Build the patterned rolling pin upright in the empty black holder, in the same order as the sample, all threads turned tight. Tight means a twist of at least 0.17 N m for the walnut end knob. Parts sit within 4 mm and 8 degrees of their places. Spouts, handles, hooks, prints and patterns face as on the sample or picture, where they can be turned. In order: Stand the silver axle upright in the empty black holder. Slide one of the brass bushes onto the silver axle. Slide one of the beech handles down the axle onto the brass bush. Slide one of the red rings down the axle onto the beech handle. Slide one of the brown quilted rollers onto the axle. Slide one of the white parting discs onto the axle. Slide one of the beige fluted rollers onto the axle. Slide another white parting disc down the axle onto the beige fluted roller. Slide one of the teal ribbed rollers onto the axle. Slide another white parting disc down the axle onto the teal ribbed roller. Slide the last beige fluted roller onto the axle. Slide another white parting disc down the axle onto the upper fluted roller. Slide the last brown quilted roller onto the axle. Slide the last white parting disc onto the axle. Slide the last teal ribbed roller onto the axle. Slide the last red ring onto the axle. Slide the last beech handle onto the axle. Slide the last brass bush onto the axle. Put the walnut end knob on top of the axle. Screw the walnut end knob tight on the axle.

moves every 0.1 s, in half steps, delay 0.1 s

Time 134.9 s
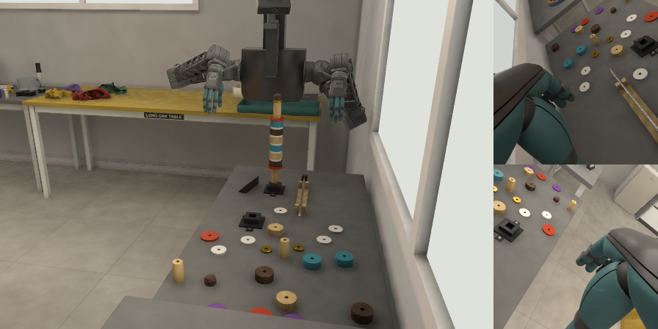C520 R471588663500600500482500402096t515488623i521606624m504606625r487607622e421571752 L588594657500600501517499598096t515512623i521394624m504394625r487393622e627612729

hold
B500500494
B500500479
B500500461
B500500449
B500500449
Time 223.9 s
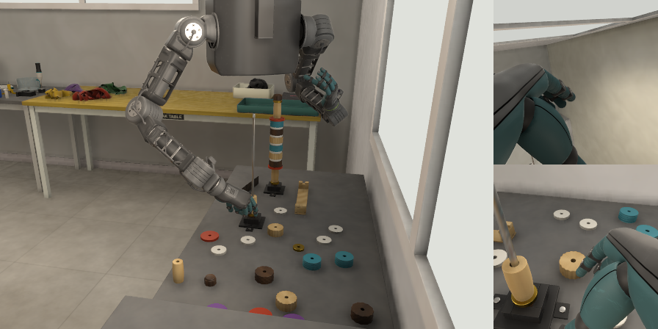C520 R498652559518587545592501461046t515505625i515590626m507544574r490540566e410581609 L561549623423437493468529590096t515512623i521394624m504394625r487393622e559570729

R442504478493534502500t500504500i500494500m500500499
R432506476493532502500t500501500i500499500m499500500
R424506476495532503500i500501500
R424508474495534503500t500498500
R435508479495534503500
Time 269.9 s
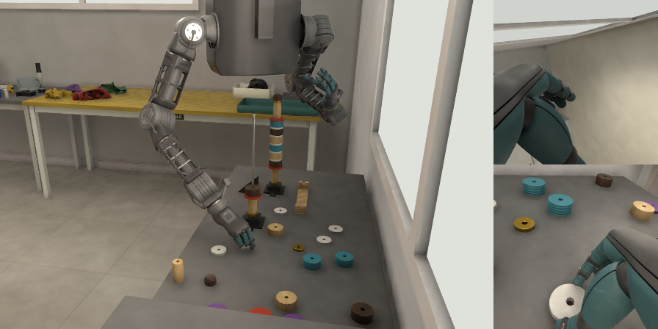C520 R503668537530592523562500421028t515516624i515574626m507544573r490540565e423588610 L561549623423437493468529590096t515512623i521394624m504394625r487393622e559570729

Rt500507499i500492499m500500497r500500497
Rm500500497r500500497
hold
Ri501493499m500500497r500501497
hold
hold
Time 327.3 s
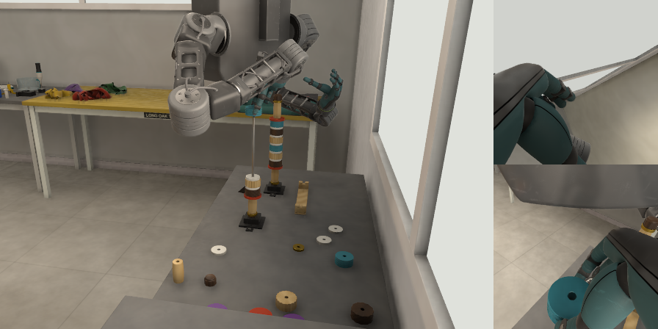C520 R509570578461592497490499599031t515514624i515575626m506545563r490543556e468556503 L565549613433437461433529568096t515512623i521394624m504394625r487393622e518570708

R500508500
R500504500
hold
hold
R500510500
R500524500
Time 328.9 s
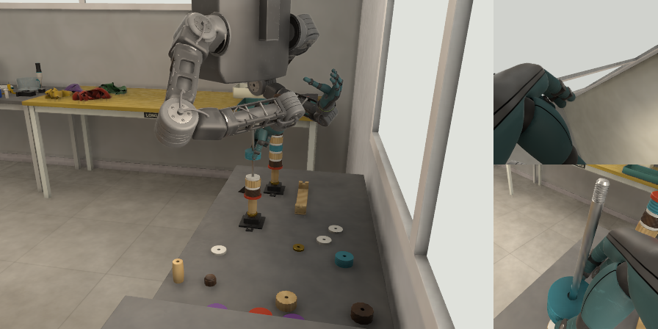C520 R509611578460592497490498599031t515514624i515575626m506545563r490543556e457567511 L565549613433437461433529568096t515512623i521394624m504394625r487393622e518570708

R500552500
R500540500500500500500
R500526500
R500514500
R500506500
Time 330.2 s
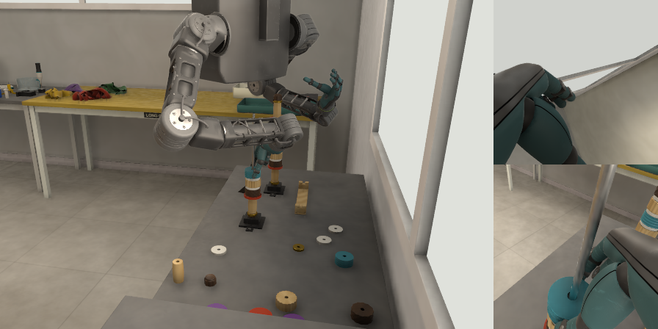C520 R509623578460592497490498599035t515511625i515578626m506545563r490543556e457569513 L565549613433437461433529568096t515512623i521394624m504394625r487393622e518570708

Rt500479499i500527498m500498507r500497506
Rt500481499m500499508r500497507
Rm500500506r500499506
Rt500495499m500500505
Rr500501503
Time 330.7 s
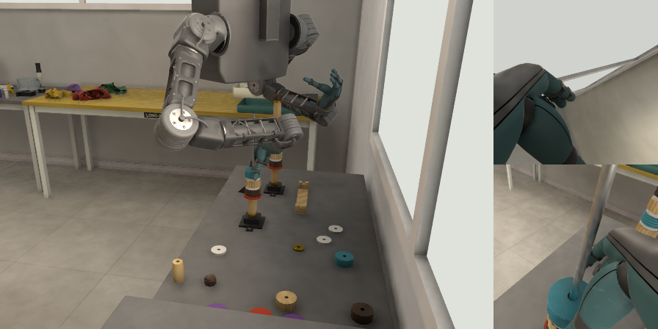C520 R509623578460592497490498599070t515489623i515605624m506544572r490540564e457569513 L565549613433437461433529568096t515512623i521394624m504394625r487393622e518570708

hold
hold
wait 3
Re498506506
Re488524524
Re479538540
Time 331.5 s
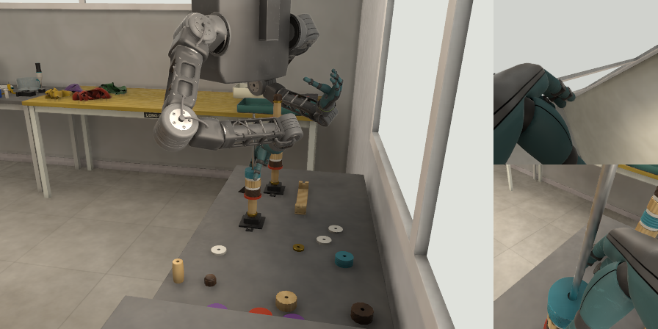C520 R509623578460592497490499599072t515487623i515605624m506544574r490540566e456571515 L565549613433437461433529568096t515512623i521394624m504394625r487393622e518570708

Re477542548
R500500500e478540552
Re479538554
Re483536557
Re484536562
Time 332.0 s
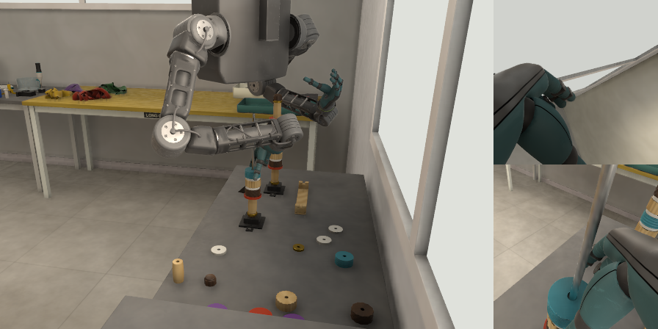C520 R509623578460592498490498599072t515487623i515605624m506544574r490540566e450582529 L565549613433437461433529568096t515512623i521394624m504394625r487393622e518570708

Re487534565
Re489532565
R500500500e495522550
Re498510524
hold
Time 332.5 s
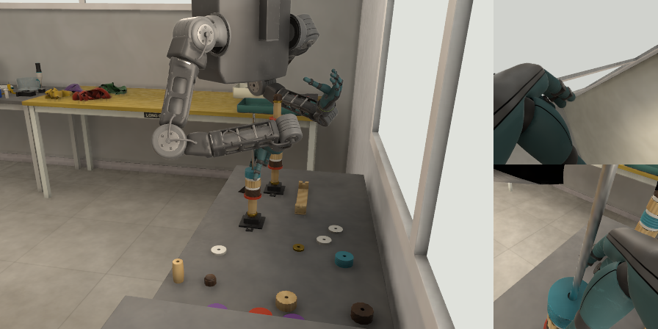C520 R509623578460592498490498599072t515487623i515605624m506544574r490540566e447588543 L565549613433437461433529568096t515512623i521394624m504394625r487393622e518570708

hold
hold
hold
hold
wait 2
R520496501t500514502i500482502e522500487
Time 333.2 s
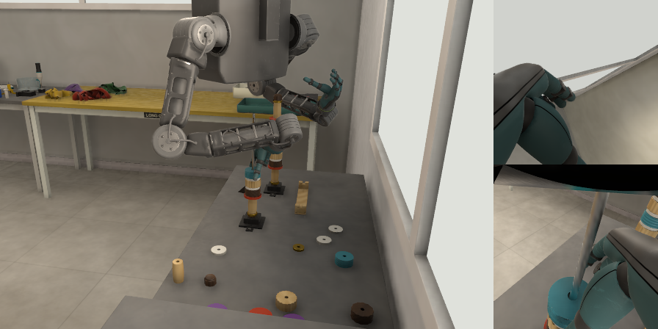C520 R509623578460592497490499599072t515487623i515605624m506544574r490540566e447588543 L565549613433437461433529568096t515512623i521394624m504394625r487393622e518570708

R542494499500502500500e544498474
R562496485500508500500t500514501i500485501e556490461
R564504471500514500500i500496500e552480452
R549518449500520500500i500496500e528470443
R529532431500526500500t500503498i500496500e497466443
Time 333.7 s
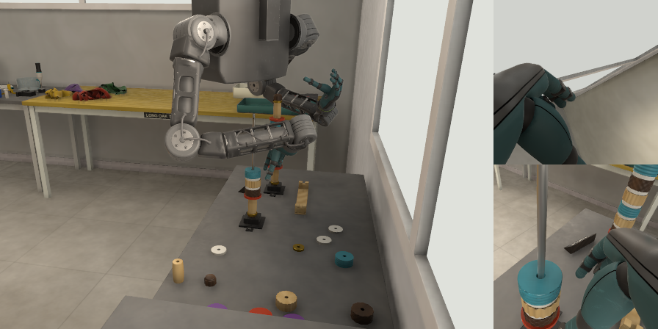C520 R522624572460592501499499600046t515504625i515587626m506544574r490540566e459585532 L565549613433437461433529568096t515512623i521394624m504394625r487393622e518570708

R505542421500532500500t500498500i500499500e468470458
R485548417499534498500t500507500i500491499m500500499r500500499
R463548422499532498500t500504500i500499500m500500501r500499500
R449546428498530499500t500503500r500500501
R441544433498530499500i500502500m500500501r500500501 L500500500
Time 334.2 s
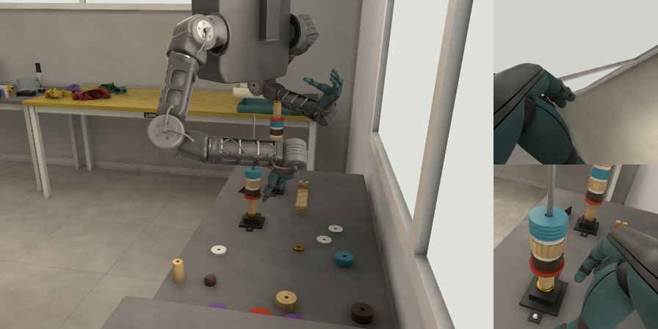C520 R517636552462592512528500596039t515509625i515582625m506543574r490540566e445577525 L565549613433437461433529568096t515512623i521394624m504394625r487393622e518570708

R436544437500528500500t500502500i500501500e427476503
R432542438500528500500e430476508
R431542440498530499500
R434544437498530499500
R437548440498530499500
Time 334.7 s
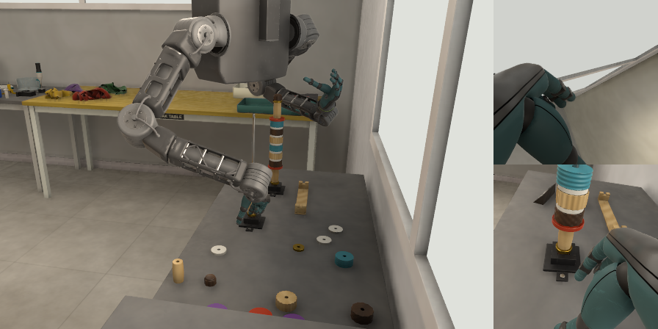C520 R499648535467592521554500584037t515510625i515583625m506544575r490540566e427570526 L565549613433437461433529568096t515512623i521394624m504394625r487393622e518570708

R443554443500528500500
R447556451500524500500
R466548466498516499500
R483534485498508499500
R499518498
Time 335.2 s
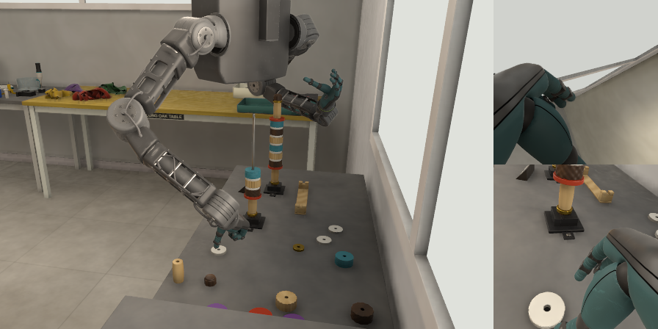C520 R488660525472592526568500573037t515511625i515583625m506544575r490540566e423569529 L565549613433437461433529568096t515512623i521394624m504394625r487393622e518570708

hold
hold
hold
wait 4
R499500502
R497502503
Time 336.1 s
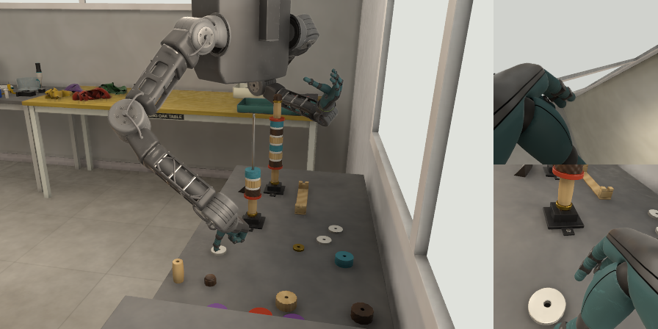C520 R488661525472592526568500573037t515511625i515583625m506544575r490540566e423569529 L565549613433437461433529568096t515512623i521394624m504394625r487393622e518570708

R492506506
R492506506
R492506506
R494506507
R492508506
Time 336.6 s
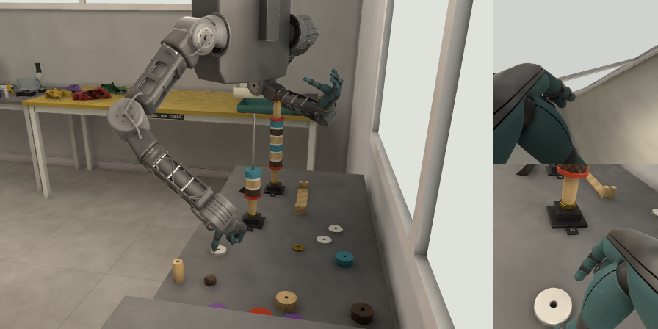C520 R486663526472592526568500573037t515511625i515583625m506544575r490540566e422569530 L565549613433437461433529568096t515512623i521394624m504394625r487393622e518570708

R492508506
R492508506
R494508507
R495508505501500502500
R495508505
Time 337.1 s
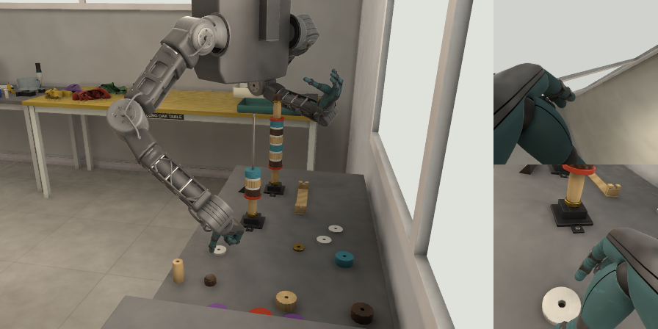C520 R484665528471592526568500573037t515511625i515583625m506544575r490540566e422570530 L565549613433437461433529568096t515512623i521394624m504394625r487393622e518570708

R495508505
R495510505
R497510503
R497508503
R498506501
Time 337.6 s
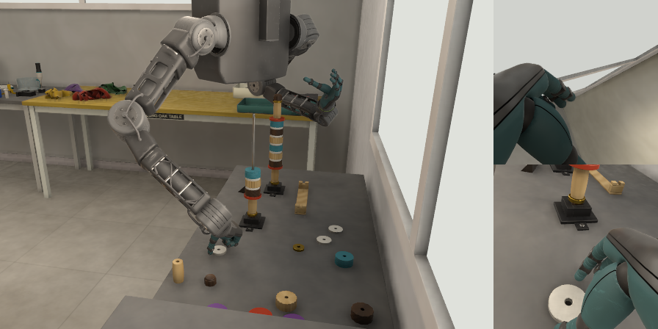C520 R483667529471592527568500573037t515511625i515583625m506544575r490540566e422570531 L565549613433437461433529568096t515512623i521394624m504394625r487393622e518570708

R498506501
R500506500
R500506500
R500504500
R500500500
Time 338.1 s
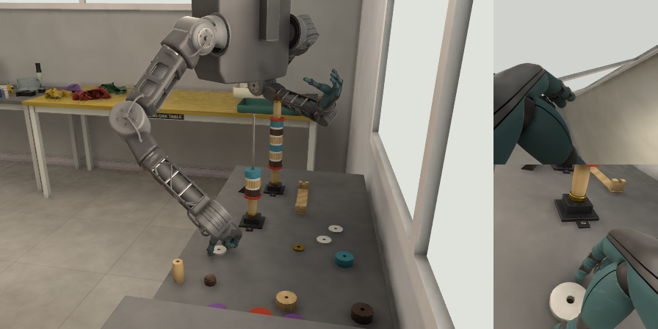C520 R483668529471592526568501573037t516511625i515583625m506544575r490540566e422571532 L565549613433437461433529568096t515512623i521394624m504394625r487393622e518570708

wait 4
Rt499500500
Rt499503500i500497500
R499500502t500504500i500495500
hold
Rt500504500i500495500
Rt500504500i500495500
Ri500495500
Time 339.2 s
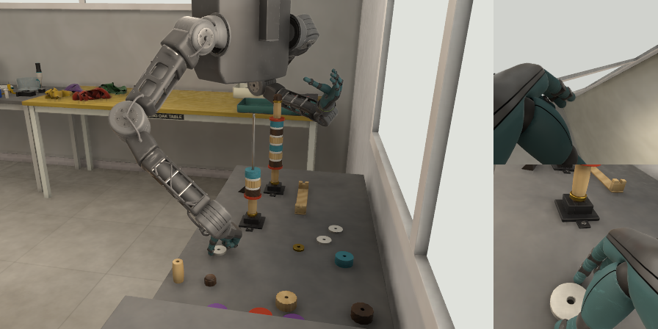C520 R483668529471592526568501573031t515514625i515577626m506544575r490540566e422571532 L565549613433437461433529568096t515512623i521394624m504394625r487393622e518570708

Rt499500500i500499500
Rt500504499i500496499m500500499r500500499
R500502500t500506499i500495499m500500497r500500497
Ri500494499
R500502500m500500497r500500497
Rm500500497r500500497
Rm500500497r500500497
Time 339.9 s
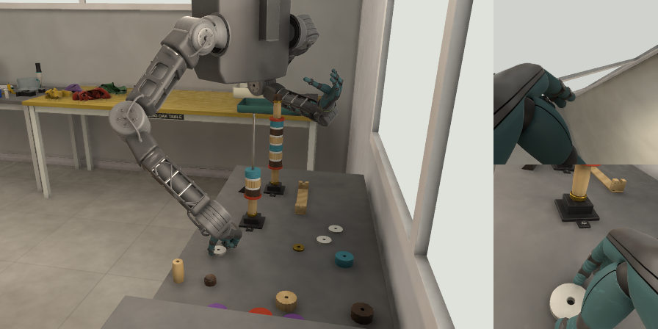C520 R483668529471592527568501573028t515515624i515575625m507544571r490540563e422571532 L565549613433437461433529568096t515512623i521394624m504394625r487393622e518570708

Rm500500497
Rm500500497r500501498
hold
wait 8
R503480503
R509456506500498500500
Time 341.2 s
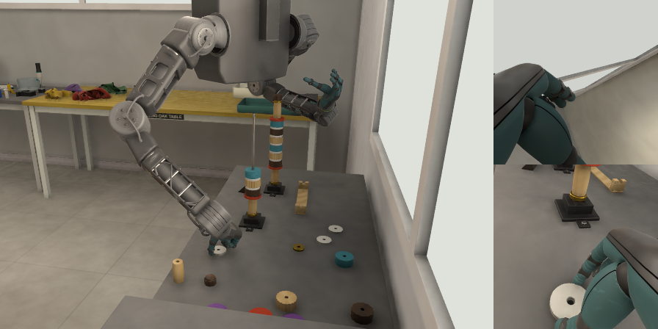C520 R483667530471592526568501573028t515516624i515575625m507544567r490541560e422570531 L565549613433437461433529568096t515512623i521394624m504394625r487393622e518570708

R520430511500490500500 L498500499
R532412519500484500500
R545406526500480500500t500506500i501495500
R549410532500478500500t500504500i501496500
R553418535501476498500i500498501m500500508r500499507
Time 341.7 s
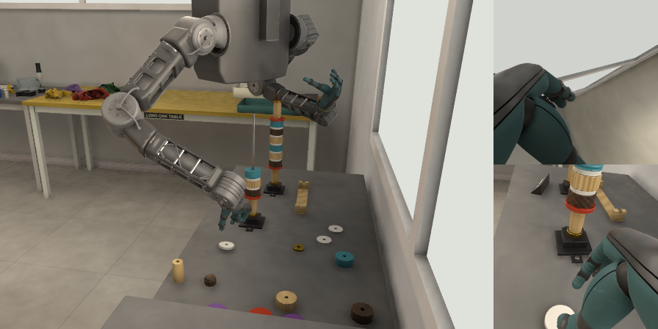C520 R492645535468592521557501582019t515522624i516569625m507544567r490541560e420565526 L565549613433437461433529568096t515512623i521394624m504394625r487393622e518570708

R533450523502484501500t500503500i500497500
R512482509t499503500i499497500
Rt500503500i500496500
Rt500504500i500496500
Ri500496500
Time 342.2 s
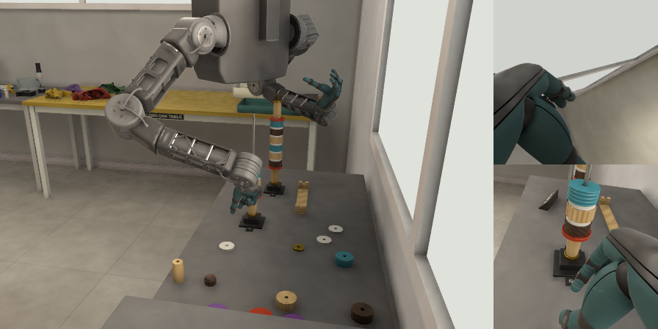C520 R496638538466592519551501586013t515526624i515564625m507544575r490540566e422565525 L565549613433437461433529568096t515512623i521394624m504394625r487393622e518570708

R500500500t500494500i500509500
Rt500483500i500520500
hold
hold
hold
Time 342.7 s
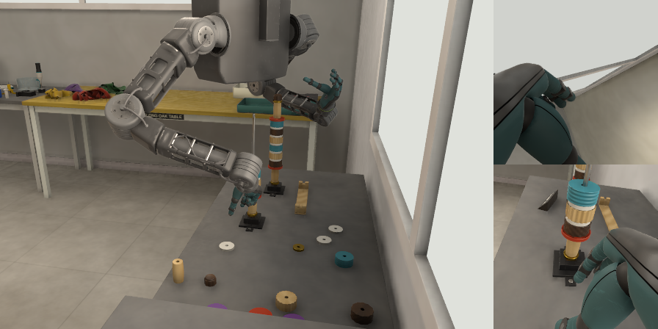C520 R496638538466592520551501586036t515512624i515582625m507544575r490540566e422565525 L565549613433437461433529568096t515512623i521394624m504394625r487393622e518570708

hold
hold
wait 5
R498514493500504500500
R495532486500510500500
R494550478500518500500
